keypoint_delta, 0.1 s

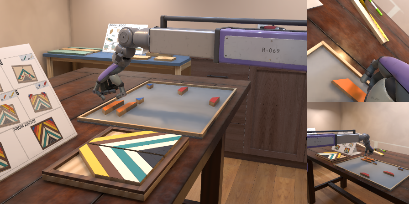R -144 344 1259, 19 98 -7, -93 21 32, 22, tips 16 20 106, 16 77 105, 6 36 87, -9 31 78, -18 32 70. Base. Camera 392, 0 27 96, 100 -1 0

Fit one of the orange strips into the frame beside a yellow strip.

R499510526496501500506499500t501499499i500500500m500500500r500500499l500500501 B500500500
